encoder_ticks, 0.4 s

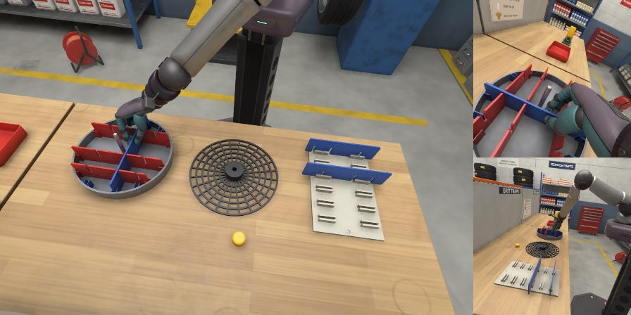R joints -36 72 -45 99 10 3 91, 605 -86 60, 29 3 -96, 31 -95 6, 1, tips 15 38 124, 24 54 126, 7 54 126, -10 42 56, -22 41 51. Torso joints 825. Base. Camera 893 352 630, -54 -22 -82, -45 89 5
1644,2872,1536,3169,2160,2078,3081,1,15,38,124,24,54,126,7,54,126,-10,42,56,-22,41,51,825,0,0,2048

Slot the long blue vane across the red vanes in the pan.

1636,2810,1524,3197,2142,2096,3055,18,15,30,124,24,63,126,7,63,126,-10,40,61,-22,40,54,825,0,0,2048
